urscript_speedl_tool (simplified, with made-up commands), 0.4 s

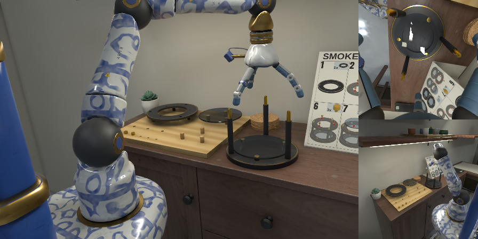R 210 252 864, 0 100 1, 80 0 60, 142, tips 0 -101 134, 87 50 135, -88 51 134. Base. Camera 431, -3 33 94, 100 9 0

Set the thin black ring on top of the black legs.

speedl(in_tool([0.006, -0.004, 0.068, 0.00, 0.00, 0.00]), a=5)
rq_move(0)
set_thumb([0.000, 0.000, 0.000])
set_index([0.000, 0.000, 0.000])
set_middle([0.000, 0.000, 0.000])
set_base([0.000, 0.000, 0.000])
